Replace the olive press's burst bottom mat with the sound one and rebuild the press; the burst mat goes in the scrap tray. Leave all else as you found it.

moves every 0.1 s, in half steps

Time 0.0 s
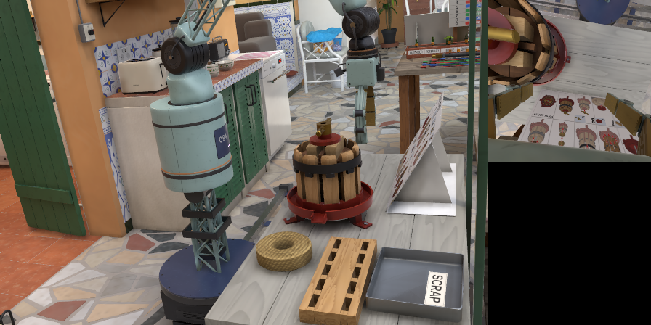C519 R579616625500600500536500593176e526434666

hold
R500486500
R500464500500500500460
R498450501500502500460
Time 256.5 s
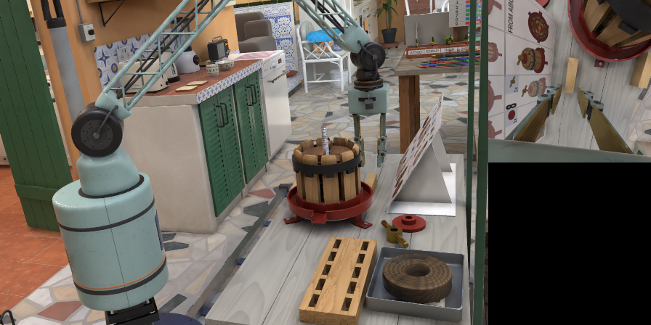C519 R586644641499600499407499536043e504476626

hold
hold
hold
R499518503
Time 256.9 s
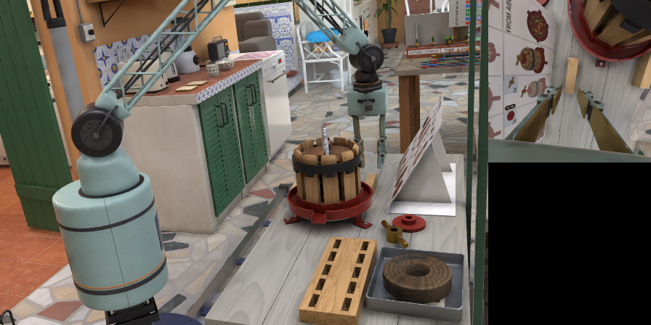C519 R585644641500600500407500536043e504476626

R499536503
R500542500
R500536500
R500530500
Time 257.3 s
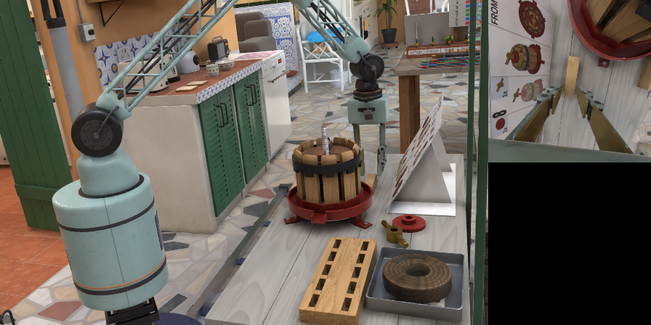C519 R585652642500600500407500536043e507480627

R500524500
R500510500
hold
hold
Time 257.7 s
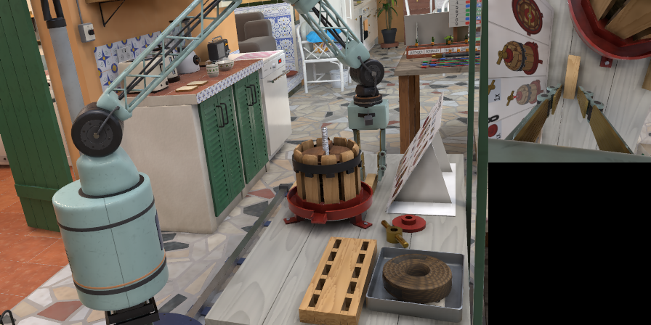C519 R585655642500600500407500536043e509482627

R500500500502500499475
hold
hold
hold
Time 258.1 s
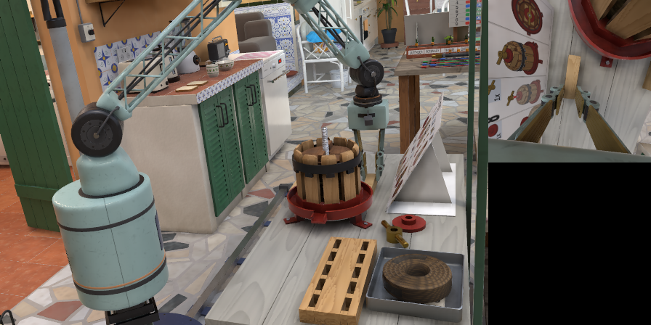C519 R585655642500600500407500536029e509482627

hold
hold
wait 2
R500468500
R500432500
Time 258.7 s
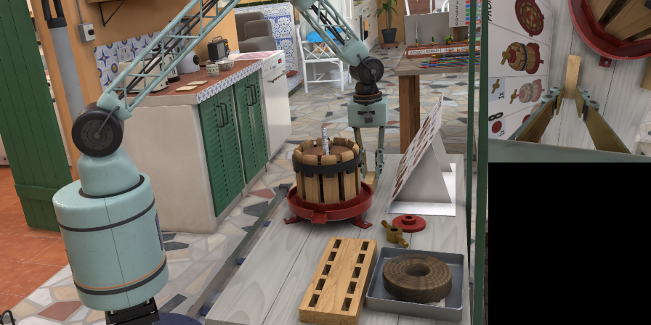C519 R585651642500600501407500536029e507480626

R495398498
R495384498
R488374497
R482374495
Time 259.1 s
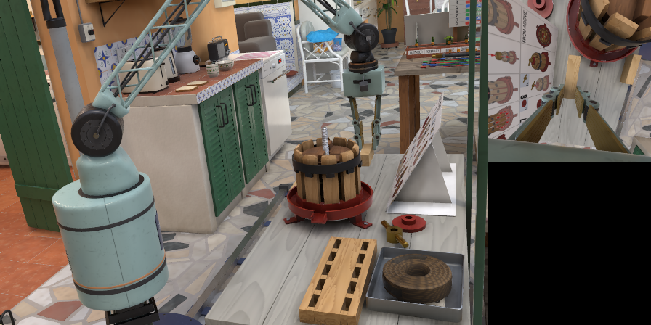C519 R583625641502600501407501536029e495466624

R476378491
R468378488
R456382485
R445388482
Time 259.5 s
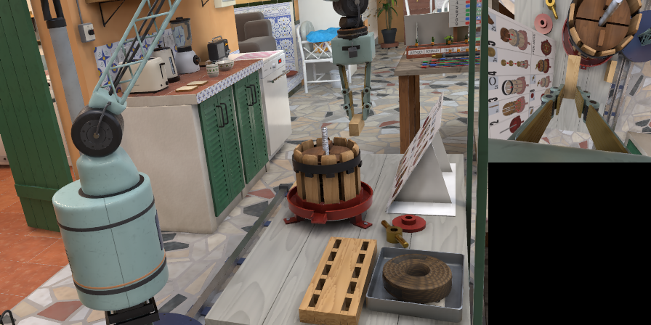C519 R575598638502600501407502536029e478451620

R430398478
R418410472
R403432464498500505500
R393454455
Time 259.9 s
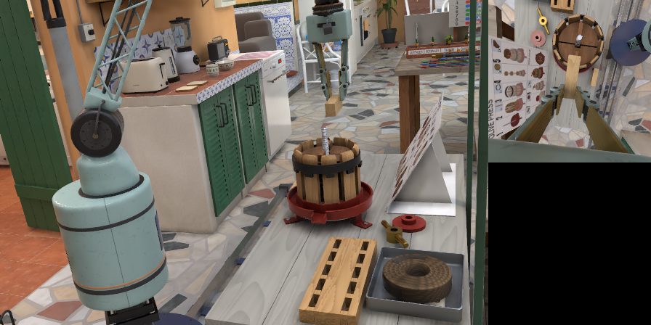C519 R556581631503600501407502536029e457437615

R390484450
R396510443
R420536443
R447554443
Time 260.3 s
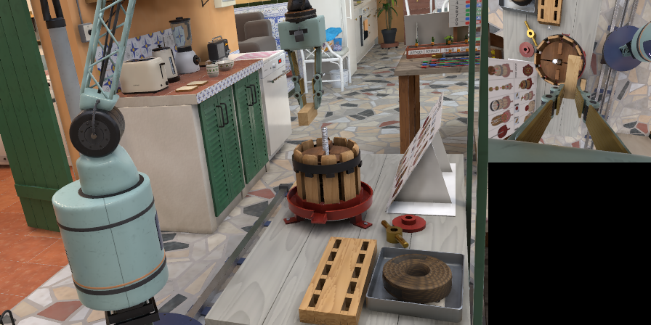C519 R536585619502600501407502536029e441429609

R484562448
R512562455
R527550468
R530538479
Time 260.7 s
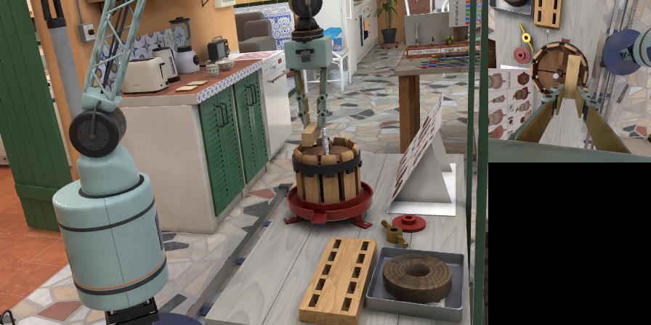C519 R539597610499600501407498536029e450433605

R518538492
R506544499
R498540501
R498528501
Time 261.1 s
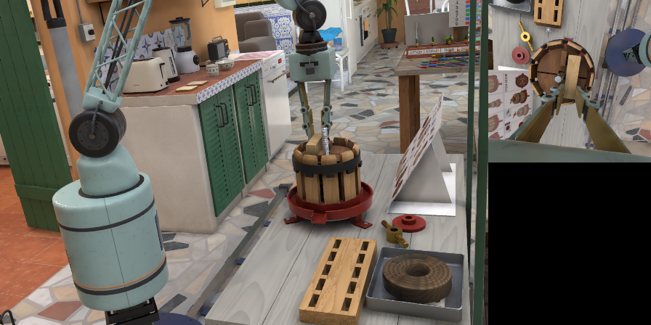C519 R540605609500600500407500536029e457437605

R500514500
hold
hold
hold
R500502500500500500511
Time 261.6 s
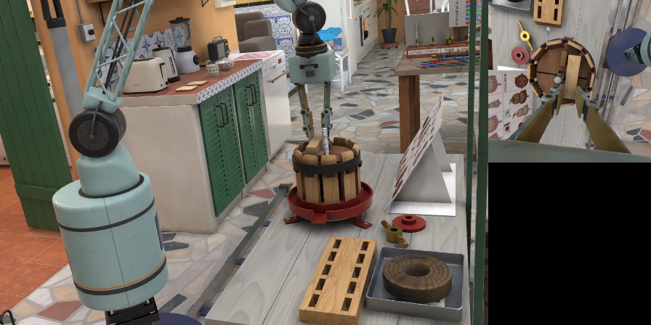C519 R540606609500600500407500536029e458437605

hold
hold
R500500500
hold
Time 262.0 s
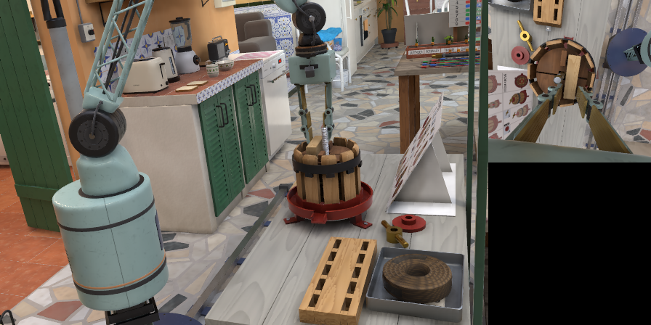C519 R540607609500600500407500536040e458437605

hold
hold
hold
R500490500
R500474500
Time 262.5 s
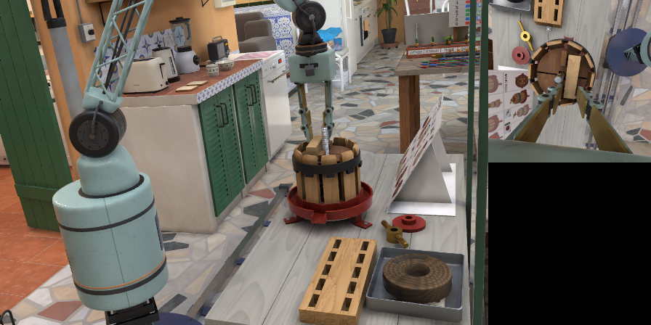C519 R540605609500600500407500536040e458437605

R496464511500500500503
R492464526
R486468551
R477470577
